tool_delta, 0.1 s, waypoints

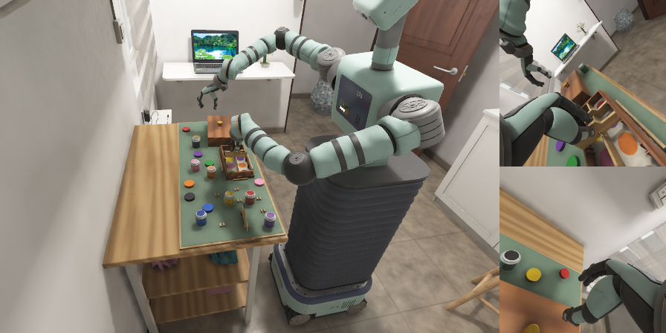R -158 548 1170, 0 100 0, -98 0 22, 50, tips 12 8 105, 20 71 105, 5 71 105. L -20 613 924, -5 100 7, 28 8 -96, 0, tips 13 -32 105, 21 -44 106, 5 -45 105. Base. Camera 695, 4 60 80, 100 -6 0

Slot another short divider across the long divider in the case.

R500500500500500499501t500500499i500500500m500499500 L498501503499508499501t503490497i498504498m500503498 B501501500
